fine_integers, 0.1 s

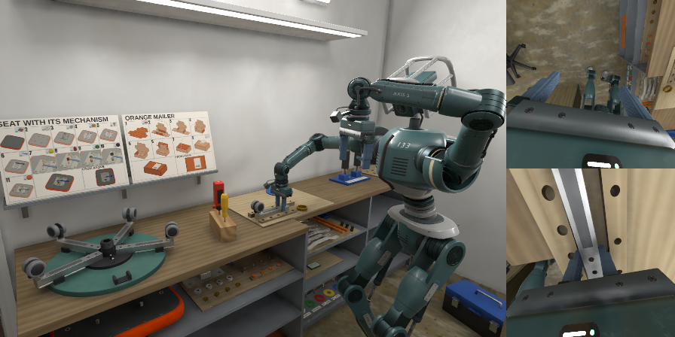R 427 -392 814, 0 -1 -100, 40 -92 1, 30. L 431 213 1202, 0 0 -100, 0 -100 0, 110. Base. Camera 964 1003 1408, -26 -93 -25, -96 27 1
42656,-39217,81409,30690,6367,-94,2985,43051,21327,120195,31413,2,1,11000,0,0,0

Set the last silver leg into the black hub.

42652,-39218,81708,30688,6371,-95,0,43045,21308,120204,31412,3,1,11000,-2,0,2
